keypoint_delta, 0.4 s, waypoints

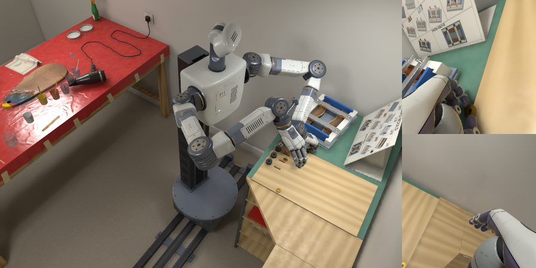R 369 1074 869, 0 100 0, 68 0 -73, 96, tips 15 -12 123, 21 106 124, 4 106 125, -13 107 122, -28 104 102. L 587 1448 1184, 0 100 0, -99 0 -17, 8, tips 18 -30 107, 18 -63 108, 6 -43 69, -10 -40 61, -21 -40 55. Base. Camera 2296, 1 74 67, 100 -1 0

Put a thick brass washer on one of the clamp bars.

R500500500 L500473500508499501492499499t500497498i501507497m500500496r500499497l500499497 B500500500
